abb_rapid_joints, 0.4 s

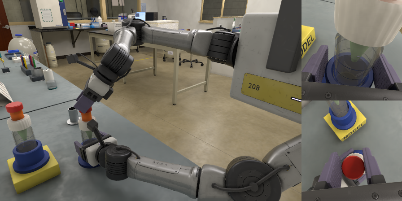R joints 106 62 -110 122 -130 77 89, 540 -338 214, 62 -25 -74, -37 -93 1, 38. L joints 48 -19 -60 46 -70 25 -80, 535 -341 68, 17 -98 -13, -98 -18 0, 76. Torso joints 291. Base. Camera 660 234 467, -50 -77 -41, -84 55 -1
T_ROB_R: MoveAbsJ [105.5,62.0,-110.1,121.8,-129.8,76.9,88.8], vmax, fine, tool0;
T_ROB_R: g_MoveTo 37.7;
T_ROB_L: MoveAbsJ [47.9,-19.4,-60.5,45.8,-70.1,25.2,-79.6], vmax, fine, tool0;
T_ROB_L: g_MoveTo 75.6;
Set_torso [291.2];
Set_base [0.0,0.0,0.0];

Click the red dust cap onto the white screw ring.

T_ROB_R: MoveAbsJ [104.3,61.9,-110.4,121.7,-131.1,76.4,89.5], vmax, fine, tool0;
T_ROB_R: g_MoveTo 0.5;
T_ROB_L: MoveAbsJ [47.9,-19.4,-60.4,45.7,-70.1,25.3,-79.7], vmax, fine, tool0;
T_ROB_L: g_MoveTo 65.7;
Set_base [-0.1,0.0,0.0];
